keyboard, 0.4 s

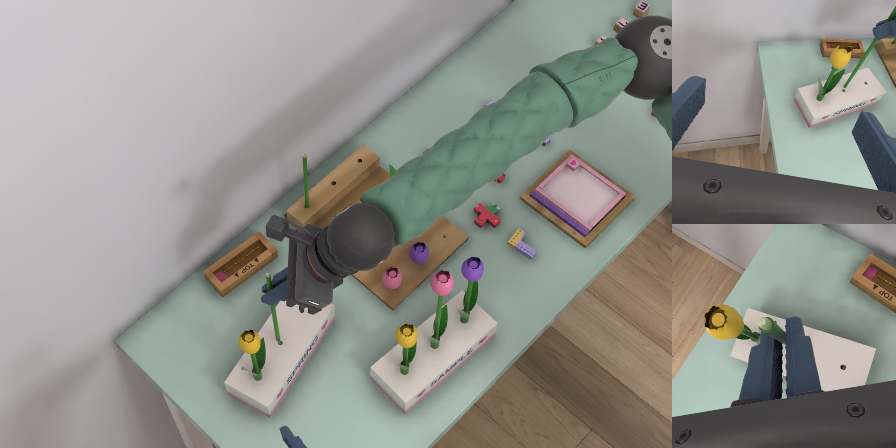R -131 1368 702, -62 78 2, 2 -1 100, 5. L -150 1284 429, -44 50 74, 88 7 48, 110. Base. Camera 2390, -2 86 51, 100 3 0

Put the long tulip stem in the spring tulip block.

R> f2 s1 x5
